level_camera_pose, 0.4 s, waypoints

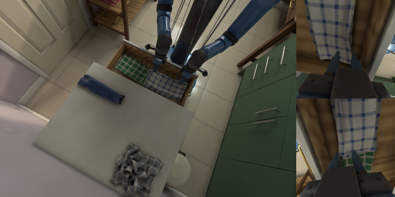R 118 786 455, -6 99 -13, -37 -14 -92, 35. L 291 793 379, -7 99 -12, 52 14 84, 34. Base. Camera 1521, 8 95 30, 100 -8 0
R530696364494599487463486408035 L573698345493599488552514584034 B500500500

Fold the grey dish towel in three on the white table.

R527684363490597476464474410035 L573685340487597478551526582039
